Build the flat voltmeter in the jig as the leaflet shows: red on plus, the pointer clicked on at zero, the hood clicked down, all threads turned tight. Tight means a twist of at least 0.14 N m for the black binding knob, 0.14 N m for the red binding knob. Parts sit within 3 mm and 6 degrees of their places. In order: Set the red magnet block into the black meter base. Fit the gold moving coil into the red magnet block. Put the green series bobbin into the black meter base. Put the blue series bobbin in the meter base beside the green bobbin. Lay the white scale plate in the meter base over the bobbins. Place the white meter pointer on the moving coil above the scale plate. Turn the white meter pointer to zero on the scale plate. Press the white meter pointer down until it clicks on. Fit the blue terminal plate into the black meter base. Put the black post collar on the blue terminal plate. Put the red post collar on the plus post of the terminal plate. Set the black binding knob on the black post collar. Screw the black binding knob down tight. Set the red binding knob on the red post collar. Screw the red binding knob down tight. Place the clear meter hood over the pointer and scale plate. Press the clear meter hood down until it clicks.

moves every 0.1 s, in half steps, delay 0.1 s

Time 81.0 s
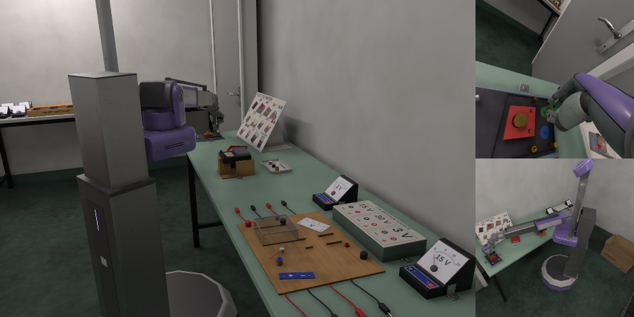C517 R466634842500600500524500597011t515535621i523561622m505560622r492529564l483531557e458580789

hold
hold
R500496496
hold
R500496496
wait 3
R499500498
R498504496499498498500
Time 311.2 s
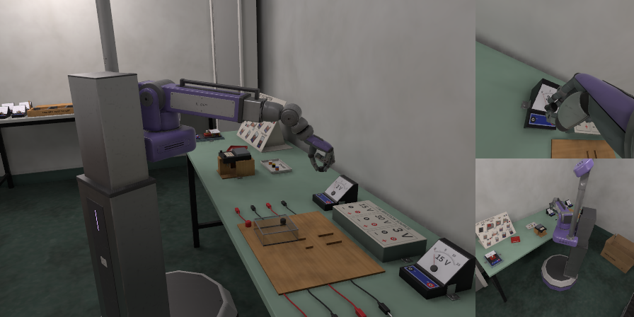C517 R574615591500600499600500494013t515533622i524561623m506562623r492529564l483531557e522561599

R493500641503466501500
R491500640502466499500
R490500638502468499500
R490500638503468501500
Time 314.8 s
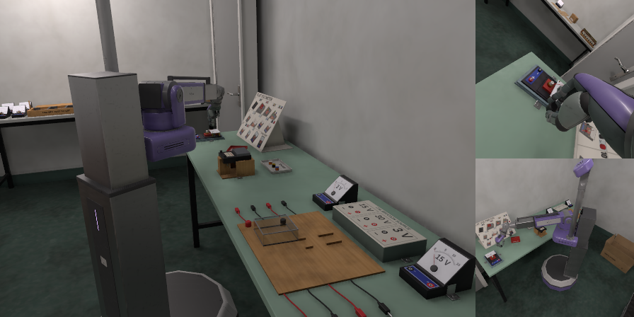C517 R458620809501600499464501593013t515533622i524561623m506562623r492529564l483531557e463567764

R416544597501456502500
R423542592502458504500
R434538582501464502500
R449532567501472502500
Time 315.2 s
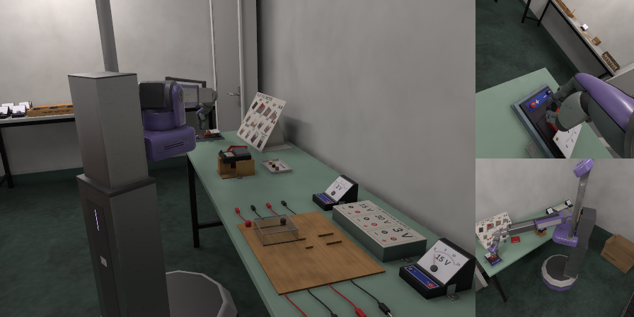C517 R442629828500600499437501578013t515533622i524561623m506562623r492529564l483531557e456575787

R463522545503480501500
R477512528503488501500
R488504512501494502500
R495500504
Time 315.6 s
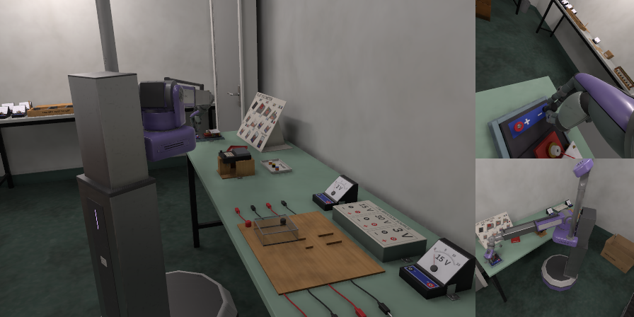C517 R435634837500600500428500569013t515533622i524561623m506562623r492529564l483531557e453579796

Rt500512496i498494498
hold
hold
hold
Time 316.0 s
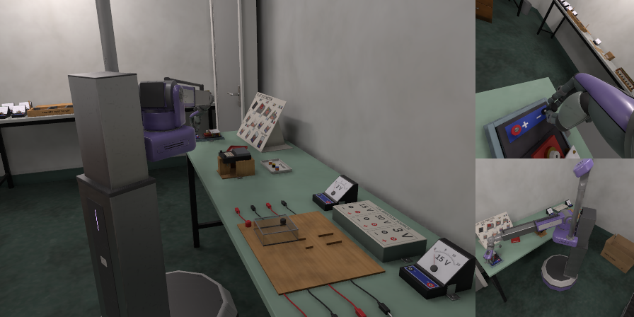C517 R434634837500600500428500569013t514533622i523561622m506562623r492529564l483531557e453579796

hold
hold
R502496495
hold
R500496496
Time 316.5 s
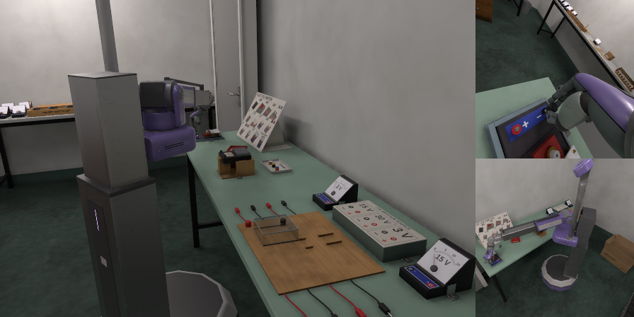C517 R435634837500600500428500569013t514533622i523561622m506562623r492529564l483531557e453579796

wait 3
R501500497
R500502496501500497500
R500506496
R500506496
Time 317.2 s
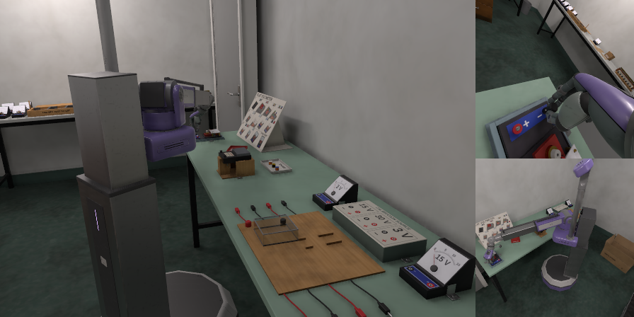C517 R435635837501600500428500569013t514533622i523561622m506562623r492529564l483531557e453580795

R501506497
R499504498
R499502498
R501502497
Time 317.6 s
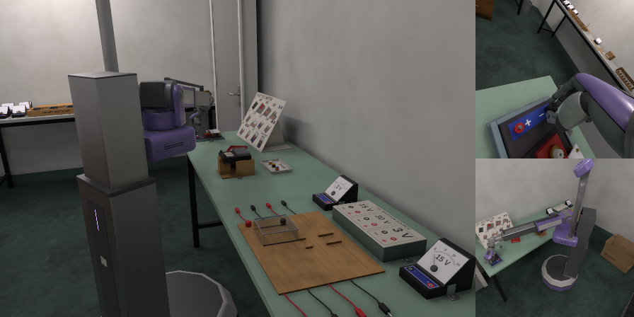C517 R435636837501600500428500569013t514533622i523561622m506562623r492529564l483531557e453581795

R501502497t502512496i499494499m500494498
R501502497
hold
R501498497
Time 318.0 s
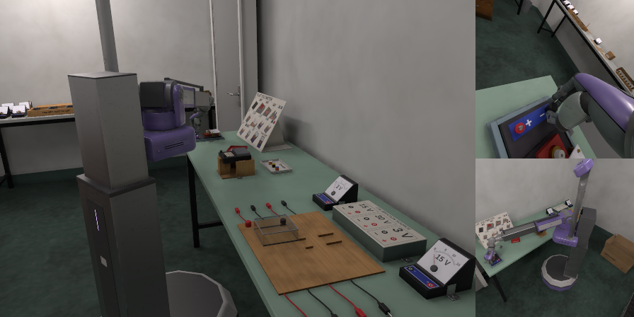C517 R435636837501600500428500569013t514533622i523561622m506562623r492529564l483531557e453581795

hold
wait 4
R502496499500508500500t503513496
R502496499500520500500m500493497
R501496497500546500500t503514495
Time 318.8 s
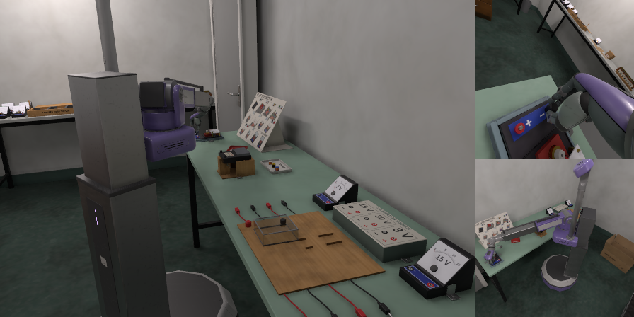C517 R435636837501600500430500572013t514533622i523561622m506562623r492529564l483531557e452581794

R501498497500574500500t502514495
R500498496500590500500
R498496496502598499500
R498496496501600497500
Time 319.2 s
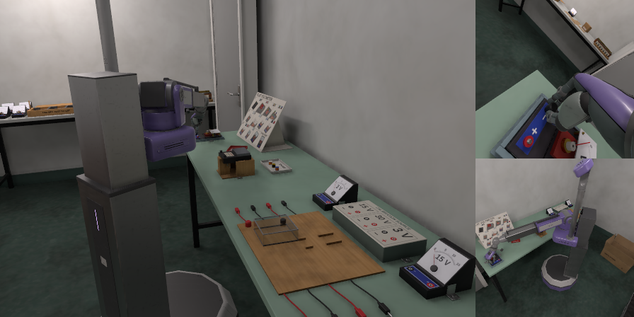C517 R435636837500600499475501597013t514533622i523561623m507562623r492529564l483531557e441581785

R497498499501600497500
R497498499501600497500
R499496498501600497500
R500496500501598497500
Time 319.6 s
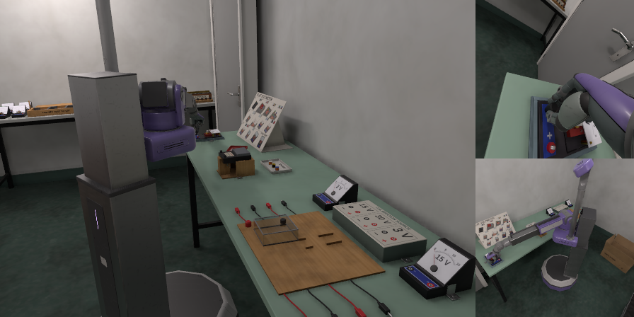C517 R435637837500600499544501590013t514533622i523561622m507562623r492529564l483531557e424581786

R500496500501590497500t502510497i499495499m499494498
R499496498499564498500t501504499i500499500m500498500l501500500
R499496498499534498500t500499500i500501500m500501500r501500500l500500501
R499496498499508498500r500500501l500500501
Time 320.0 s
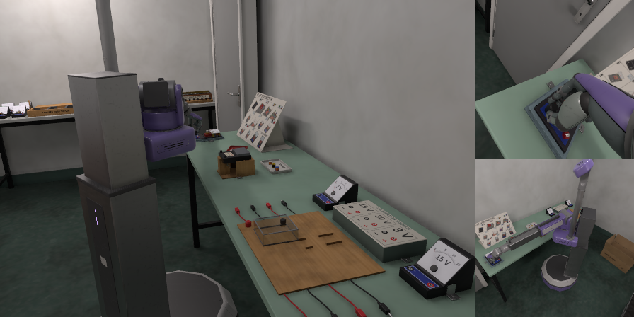C517 R435636837500600500584500554014t514533622i524561623m506563623r492529564l483531557e414581794

R501498497500486500500i500501500m500501499r499500500l501500500
R501498497498454501500t500499499i500501500r499500500l501500500
R501498497500426500500t500497499i500503500m500503499r500500499
R501498497500410500500t501495500i500505500m500505500r500500503l500500503
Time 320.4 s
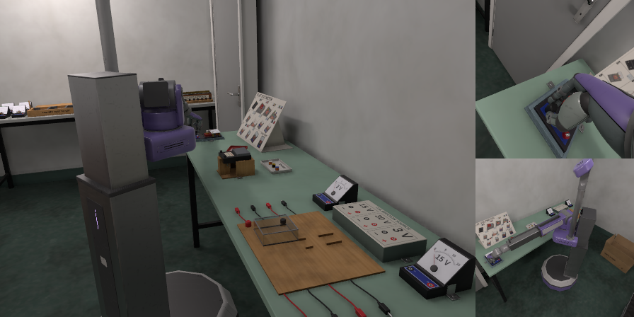C517 R434636837500600499572501569017t514531622i524563623m506564623r492529565l483531557e419581789

R503496497501402502500t501496500m500505500r500499506l500500505
R501496497501398502500t501498501m500501501r499501509l500501510
R504496498503398501500t501500500m500499500r499502507l500501506
R504496498503400501500r499502505
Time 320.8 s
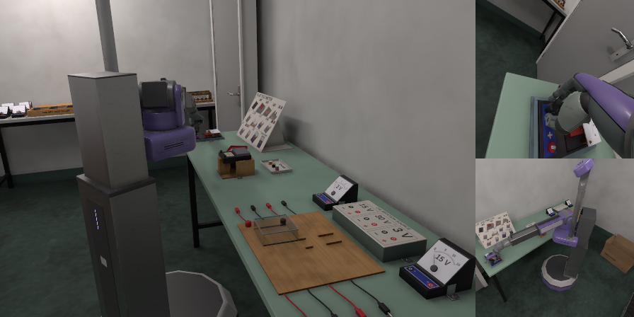C517 R434637836501600499512501599026t514527622i524567623m506569623r492529572l483531564e435581784

R504496498501400502500t501502500i500499500m500498500r500502504l500501506
R502496499501402502500t500505500i500496500m500495500
R501496502502412504500i500496500
R500496500502436504500t500504500i500495500m500495500
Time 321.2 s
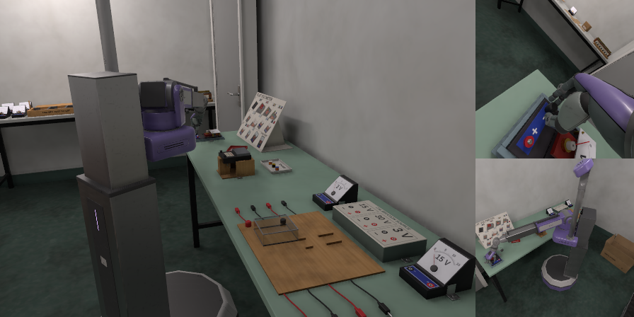C517 R435637836502600500446501584020t515530622i524565623m506565623r492532578l482532570e450581792

R502496499499466503500t500499500i500495499m500495500
R501496497498492501500m500499500
R499496498500514500500t500501499i500501500m500499499
R498496496500546500500t500508498i499499500m500497498r500499498l500500499
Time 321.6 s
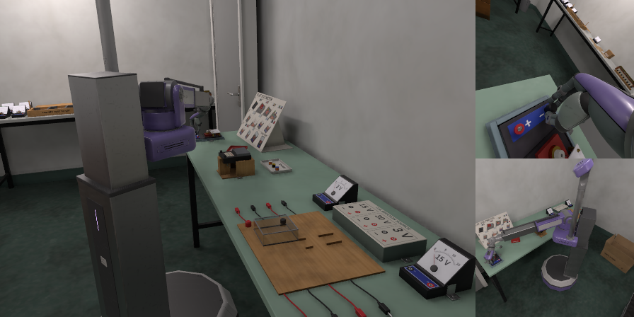C517 R435636837501600500430501572017t515530622i524561622m506562623r492532578l482532570e452581794

R498498496500574500500t501513496i499496499m499494497r500499496l501499497
R498498496500592500500t502514496i499494499m499493498l502499496
R498496496502598499500m499492497r500499496l502499496
R499496498502600499500r500499496l502499496
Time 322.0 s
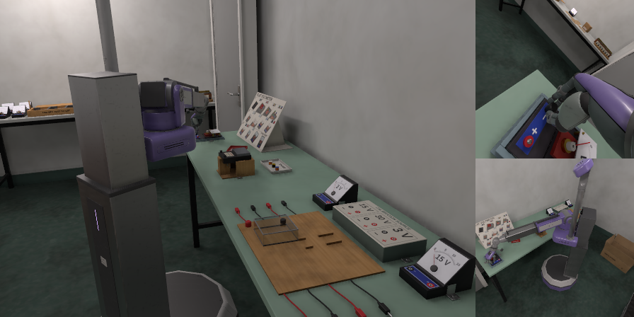C517 R435637837500600499476501597013t514533621i524561623m506561623r492531575l483531567e440581785

R497496499502600499500t502511496i499494498r500499496l501499496
R497496499501600497500r500499496l501499496
R497496499501602497500r500499496
R498496501501598497500r500499496l500500498
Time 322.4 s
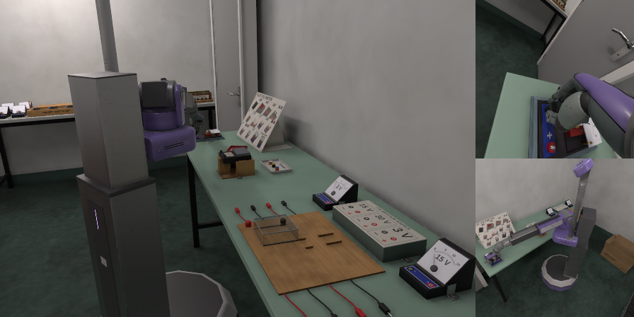C517 R435637836499600499545501590013t515533621i524561622m505561623r492530571l484530561e424581786

R500496500501588497500t501508497i499496499m500495498
R500496500501564497500t501503499i500499500m500498499r500501500l500500501
R499496498499536498500t501500500i500501500m500501500r500501502
R499496498499508498500t501500500
